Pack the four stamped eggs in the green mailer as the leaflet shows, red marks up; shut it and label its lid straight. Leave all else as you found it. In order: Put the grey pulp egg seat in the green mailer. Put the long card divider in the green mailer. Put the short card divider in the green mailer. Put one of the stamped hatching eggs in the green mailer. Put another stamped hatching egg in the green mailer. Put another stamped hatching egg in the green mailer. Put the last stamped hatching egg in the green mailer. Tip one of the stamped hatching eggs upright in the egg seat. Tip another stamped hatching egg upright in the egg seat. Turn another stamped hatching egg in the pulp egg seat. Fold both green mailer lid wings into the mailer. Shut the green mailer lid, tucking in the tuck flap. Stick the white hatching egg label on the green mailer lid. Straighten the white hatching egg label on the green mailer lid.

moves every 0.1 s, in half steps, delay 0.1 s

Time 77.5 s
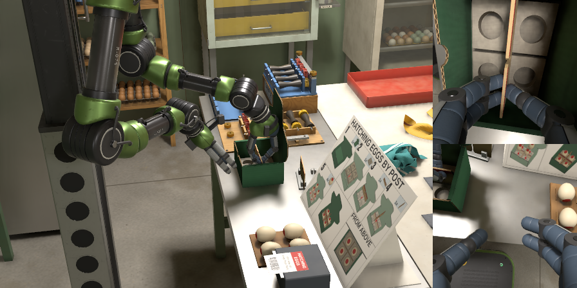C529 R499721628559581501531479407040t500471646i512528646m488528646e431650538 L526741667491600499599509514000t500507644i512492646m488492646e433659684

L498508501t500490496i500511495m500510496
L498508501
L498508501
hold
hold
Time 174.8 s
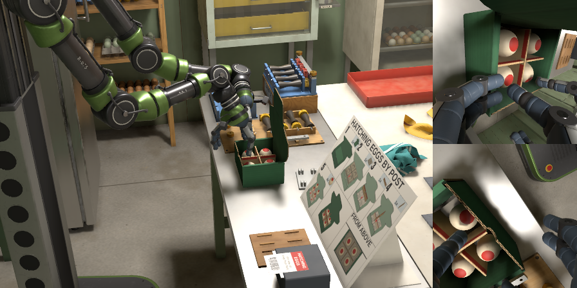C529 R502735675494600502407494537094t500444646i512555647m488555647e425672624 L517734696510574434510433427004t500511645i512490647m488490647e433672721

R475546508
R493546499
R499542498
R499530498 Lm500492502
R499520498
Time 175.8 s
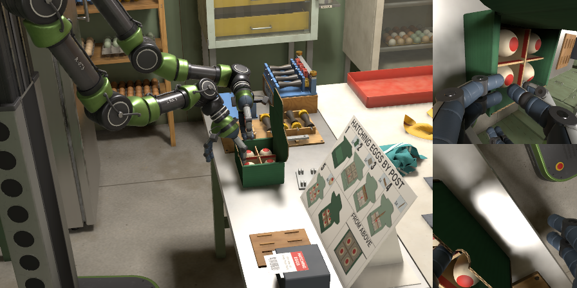C529 R498746677500600500407500537099t500442646i512558647m488558647e421673624 L517734696510574434510433427004t500511645i512490647m488490646e433671721

R504490494
R504492496 Li500494502m500493503
R504492496
R504492496
R506490495t500499500
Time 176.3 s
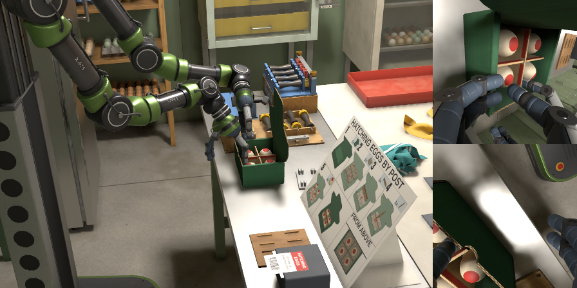C529 R499744676500600500407500538099t500441645i512558647m488558647e421673624 L517734696510574434510433427004t500511645i512490646m488490647e433671721

R505490493 Li500495502
R505492493
hold
R501496497 Li500495503
R499492498
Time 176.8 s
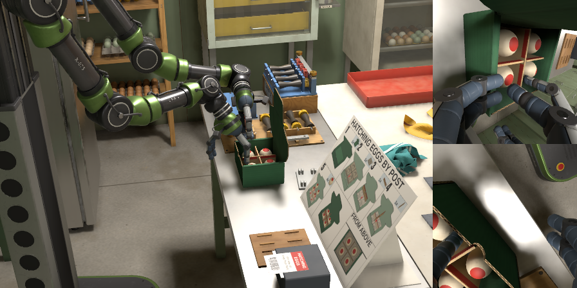C529 R500743675500600500407500538100t500441645i512558647m488558647e421673624 L517734696510574434510433427004t500511645i512490646m488490647e433671721

R499484498
R499474498 Li500495502
R499466498
R499472498
hold
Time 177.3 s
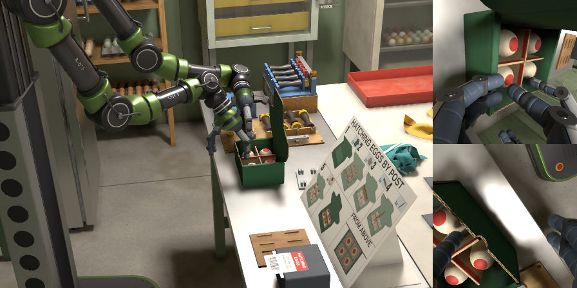C529 R501738675500600500407500538100t500441645i512558647m488558647e421674623 L517734696510574434510433427004t500511645i512490647m488490647e433671721

hold
hold
R511496481t500505500i500496500m500497500
R524494463t500513500i500489500m500489500
R536502448t500513500i500488500m500489500
R538514447t500506500i500489500m500489500 Li500495501
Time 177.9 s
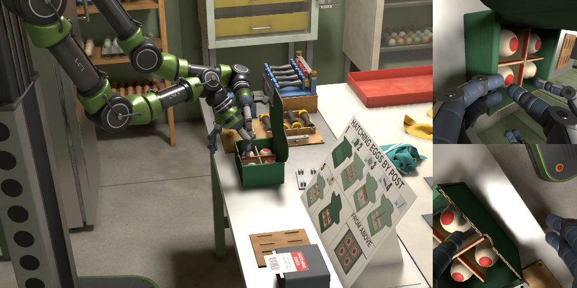C529 R502737673500600500407500537091t500446645i512554647m488554647e421674622 L517734696510574434510433427004t500511645i512490647m488490647e433671721

R528522461t500505500i500495500m500496500
R515524481t500501500i500500499m500501500
R504520494t500505500i500498500m500498500
R499514498t500502500m500497500
R497508499t500503500i500497500m500498500
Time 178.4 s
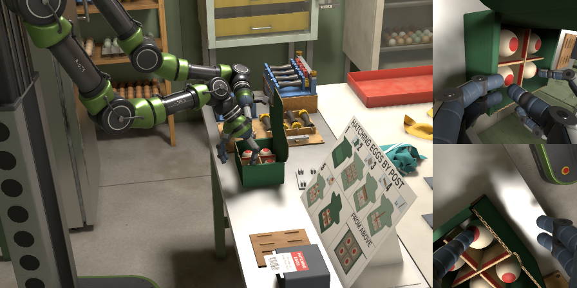C529 R508741666500600500407500537074t500455645i512545646m488546647e423674620 L517734696510574434510433427004t500511645i512490646m488490647e433671721

R496508500t500501500i500499500m500498500 Lm500493502
R496506502501500502500
R496504506t500501501
R498502510
R497500513
